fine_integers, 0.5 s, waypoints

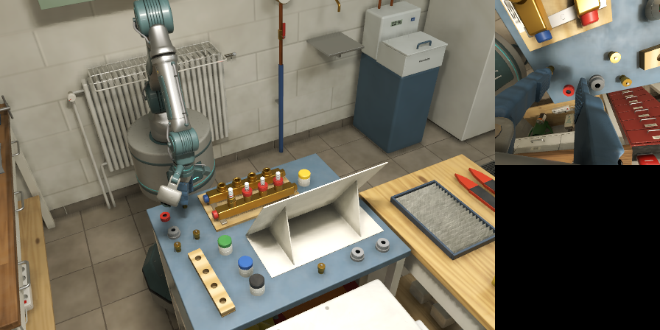R 425 -82 968, -9 -11 -99, 82 -58 -1, 44. Base. Camera 1512 -313 1973, -72 31 -63, 43 90 -5
42460,-8243,96773,27328,14170,-1990,4432,0,0,0

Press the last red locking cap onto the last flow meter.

38558,-15729,91547,27607,13247,-2396,4432,3,-5,-1
